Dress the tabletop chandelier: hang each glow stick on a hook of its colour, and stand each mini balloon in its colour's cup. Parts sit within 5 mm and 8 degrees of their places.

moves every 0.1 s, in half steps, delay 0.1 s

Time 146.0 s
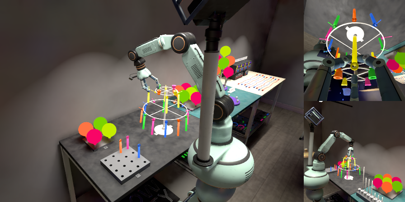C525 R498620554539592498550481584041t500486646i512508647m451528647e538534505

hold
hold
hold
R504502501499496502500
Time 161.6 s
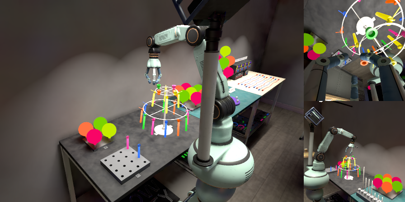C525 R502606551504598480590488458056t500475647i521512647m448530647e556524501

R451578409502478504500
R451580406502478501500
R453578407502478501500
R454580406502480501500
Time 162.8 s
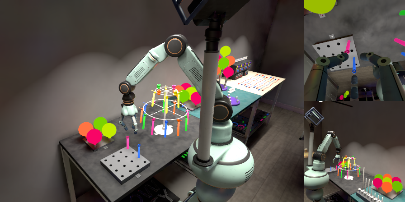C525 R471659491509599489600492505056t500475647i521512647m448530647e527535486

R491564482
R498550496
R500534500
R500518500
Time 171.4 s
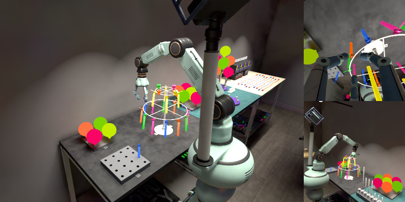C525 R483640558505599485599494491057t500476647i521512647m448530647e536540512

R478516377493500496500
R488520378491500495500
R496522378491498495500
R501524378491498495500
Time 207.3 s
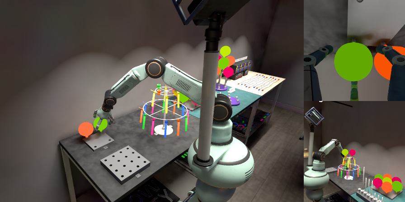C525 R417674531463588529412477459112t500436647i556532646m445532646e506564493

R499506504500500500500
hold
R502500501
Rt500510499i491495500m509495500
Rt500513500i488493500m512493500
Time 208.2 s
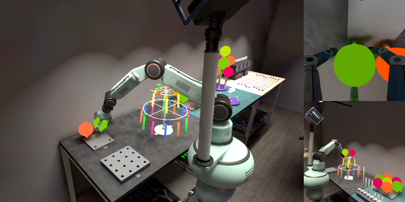C525 R416675531463588529412477459089t500448646i546527646m454526646e505566494

Rt500509499i494496501m506497501
Rt500510499i492495501m507496501
Rt500508499i491493500m508494500
Rt500506499i490492499m509493499
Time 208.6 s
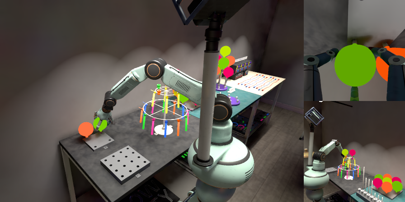C525 R416675531463588529412477459087t500451646i545527647m455527647e505566494

Rt500505500i490490498m509492498
hold
hold
R500488500
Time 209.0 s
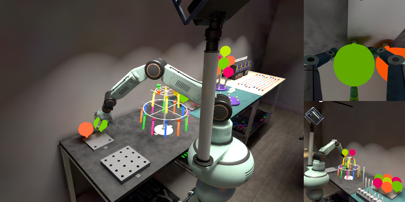C525 R416675531463588529412477459085t500449647i544524647m456524646e505566494

R500476500
R501466498
R507458501500502500500
R522442508500510500500
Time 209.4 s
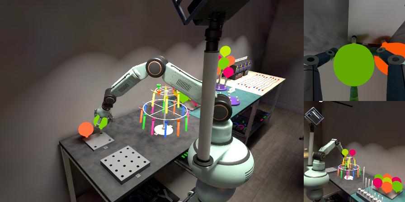C525 R417670531463588529412477459084t500449647i544523647m456524646e506563494

R543428518500522500500
R566420524500534500500
R586416531500542500500
R595416533498544499500
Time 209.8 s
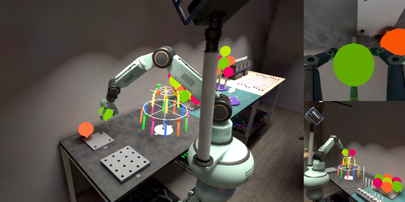C525 R431651537470588537405476481084t500449647i544523647m456524646e517546492

R597416535498544499500
R595416536500544500500
R595416536501542498500
R597416535500540497500
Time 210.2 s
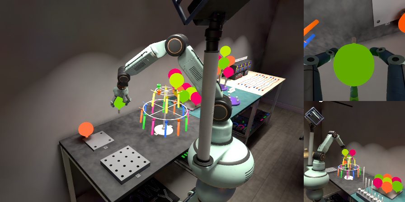C525 R452632544482588545404475512084t500449647i544523647m456523646e533532490

R597418535498540499500
R598416536500538500500
R598418536501534498500
R599418534500530497500
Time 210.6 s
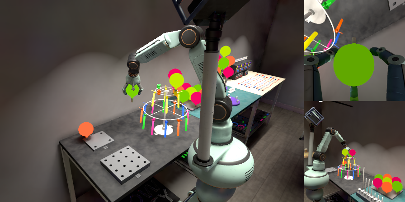C525 R472616551493588547410474535084t500449647i544523647m456523646e544524488

R597420535500528497500
R599420534501524498500
R599422534500518500500
R596426532498512499500
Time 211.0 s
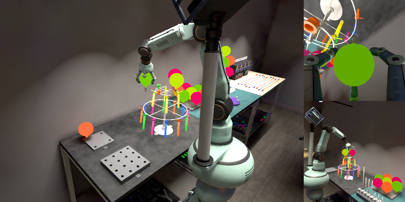C525 R497597559503588548419474553084t500449647i544523647m456523646e564516483

R589436528500506497500
R569460524
R547484519501502498500
R522506514
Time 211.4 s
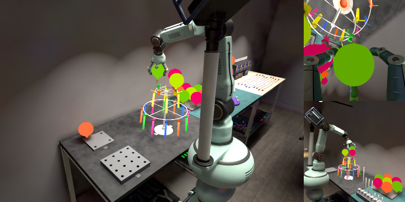C525 R513587564505588547420475555084t500449647i544523647m456523646e573513478

R507520511
R499518507
hold
R500500500
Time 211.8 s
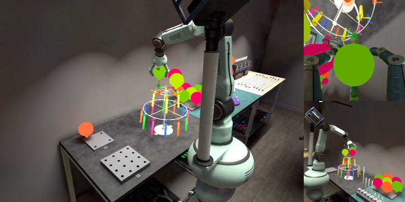C525 R514590565505588547420475555084t500449647i544523647m456523646e572514479

hold
hold
R500502503
R499504504
R499504504
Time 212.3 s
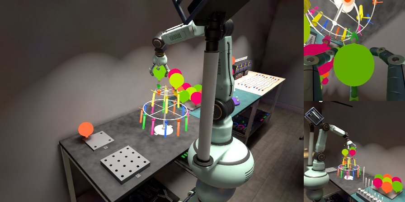C525 R514590566505588548420475555084t500449647i544523647m456523646e572514479

R500504506
R500506506
R500506506
R500506503
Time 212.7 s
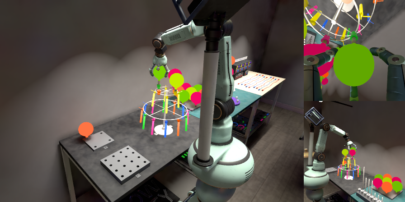C525 R514592567505588548420475555084t500449647i544523647m456523646e571514480

R500508500
R500512497
R498514499
R500514500
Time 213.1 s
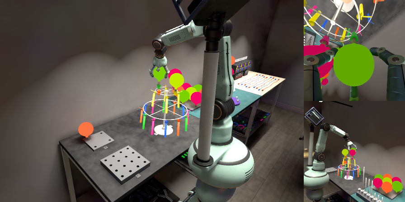C525 R514593567505588548420475555084t500449647i544523647m456523646e571514480

R500512500
hold
R500502500
hold
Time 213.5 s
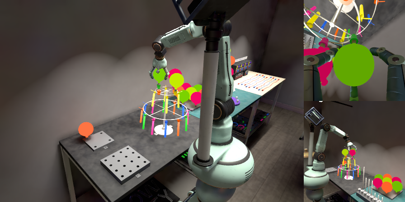C525 R514596567505588548420475555084t500449647i544523647m456523646e570514481

hold
Rt500488500i510506500m490506500
Rt500481498i516509499m484509499
Rt500476496i516510498m484510498
Rt500490499i510507499m490507499
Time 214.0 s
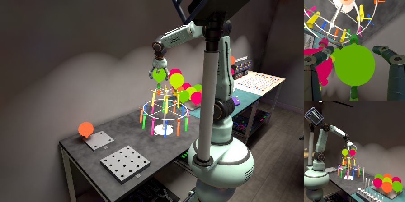C525 R514596567505588548420475555109t500435646i554529647m446529646e570514481

Rt500503501i501502500m499502500
Rt500509502i497499501m503499501
Ri496499501m504498501
Ri497499501
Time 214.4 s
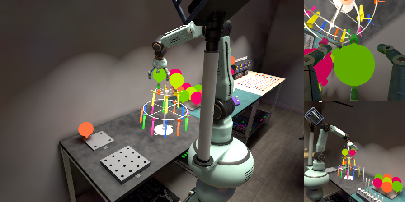C525 R514596567505588548420475555115t500435646i557532646m443532646e570514481

hold
Rm501500500
hold
hold
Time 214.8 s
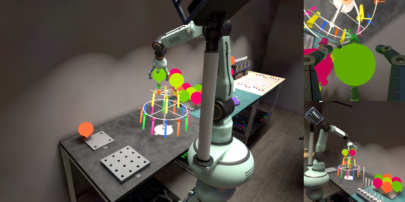C525 R514596567505588548420475555112t500436646i555532647m444532646e570514481

hold
hold
hold
hold
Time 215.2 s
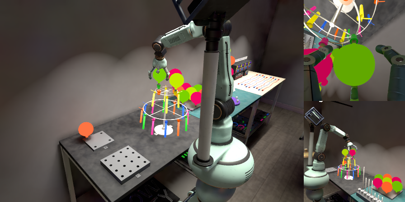C525 R514596567505588548420475555112t500436646i555532647m445532646e570514481

hold
hold
hold
hold
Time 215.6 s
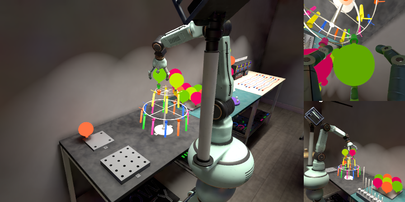C525 R514596567505588548420475555112t500436646i555532647m445532646e570514481

hold
hold
hold
hold
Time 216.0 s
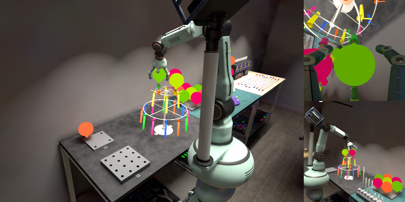C525 R514596567505588548420475555112t500436646i555532647m445532646e570514481

R500488494
R499472489
R498454480
R495444475
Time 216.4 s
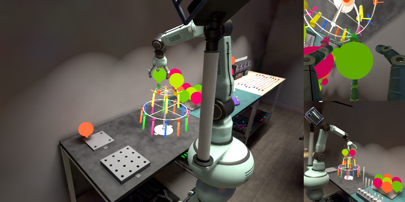C525 R513592565505588548420475555112t500436646i555532647m445532646e571514479

R483454470500498500500
R467478464500494500500
R441506455500490500500
R420530448498488499500
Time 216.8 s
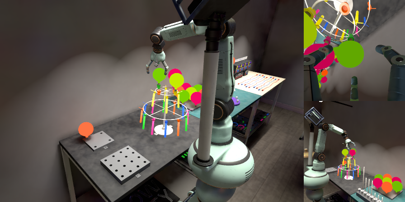C525 R508584558504588548419475553112t500436646i555532647m445532646e574513477

R409548447498486499500
R405558448500486500500
R405562448499484502500
R404566450499482502500
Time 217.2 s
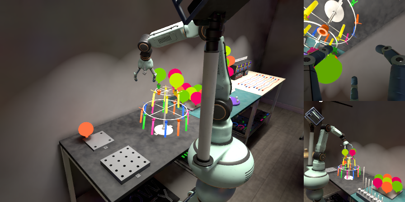C525 R485596545499588548413476543112t500436646i555532647m445532646e561516481

R405568454499484502500
R405568454499484502500
R405570454499482502500
R407570458500482500500
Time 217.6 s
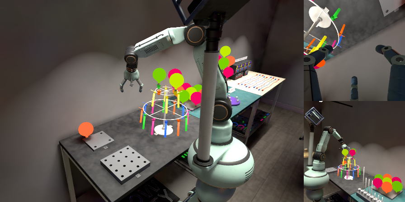C525 R463612535493588547408476532112t500436646i555532647m445532646e544523483

R407570458500484500500
R407572458499484502500
R409572459499482502500
R406572460499482502500
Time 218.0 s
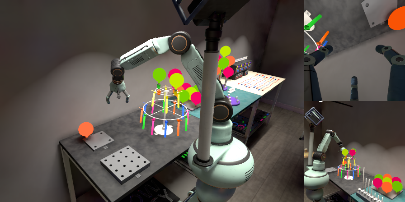C525 R442627525488588545405477520112t500436646i555532647m445532646e527534482

R406572460499484502500
R407572461500484503500
R407574461502482501500
R407574461500482500500
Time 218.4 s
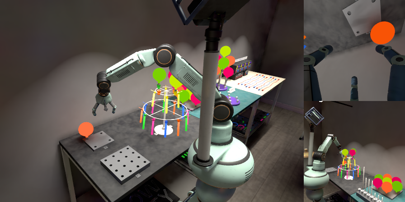C525 R421643516483588544403477508112t500436646i555532647m445532646e510551480

R408574464499482502500
R412578468500484503500
R428578483500488503500
R447576497500492503500
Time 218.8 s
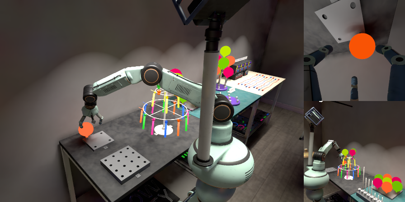C525 R403660509478588541403477498112t500436646i555532647m445532646e498574477

R468568513
R483558520
R490544518500498500500
R494530513
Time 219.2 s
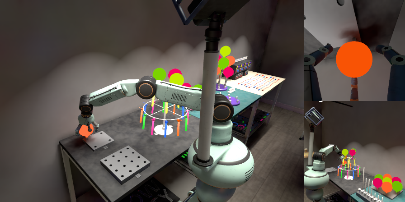C525 R398673512478588541403477496112t500436646i555532647m445532646e494589478

R496516507
hold
hold
hold
Rt500513500i489494500m512493500
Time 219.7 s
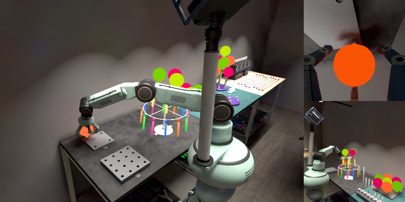C525 R398675513477588541403477496112t500436646i555532647m445532646e493591479

hold
Rt500511500
hold
Rt500505500i496498500
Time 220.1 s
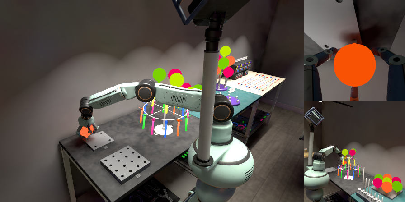C525 R398675513477588541403477496089t500448646i546526647m455526646e493591479

Rt500509499i494497499m504498501
Rt500511499i493496499m505497501
Rt500511498i492495498m507496500
Rt500509499i491493498m508494500
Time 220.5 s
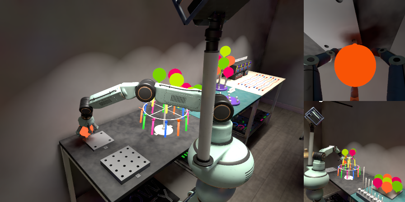C525 R398675513477588541403477496086t500451646i544527646m455527647e493591479

Rt500507499i491492498m509493499
hold
R500500500
R500498500
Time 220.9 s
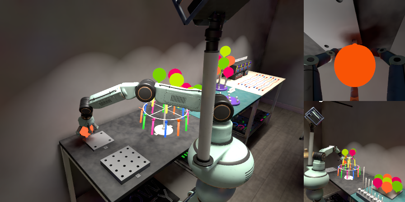C525 R398675513477588541403477496085t500451646i544525646m456525647e493591479

R500488500
R500478500
R503468500
R508460499500502500500
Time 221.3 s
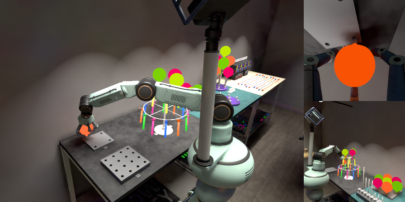C525 R398671513477588541403477496084t500451646i544525645m456525647e494588479

R529448503500510500500
R552440507500518500500
R578430511500524500500
R595424512500530497500
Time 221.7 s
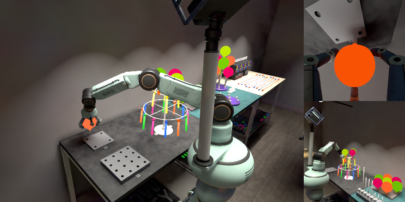C525 R406660514480588543403476505084t500451646i544525645m456525647e497575479

R602422513500534497500
R603422514498534499500
R604422517498532499500
R604422517500532497500
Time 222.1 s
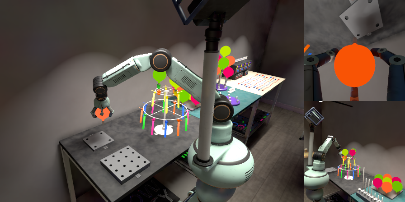C525 R431641517492588546408476530084t500451646i544525645m456525647e514547480

R604422517500534497500
R602422516500534497500
R601424517500532497500
R601424520500532497500
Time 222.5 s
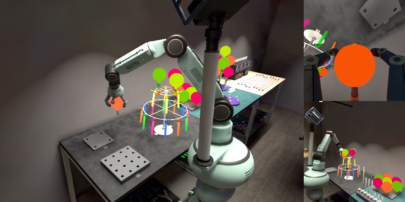C525 R455624521503588547418476551084t500451646i544525645m456525647e530531480

R603422521500532497500
R603422521501530498500
R603424521501530498500
R603424524500530497500
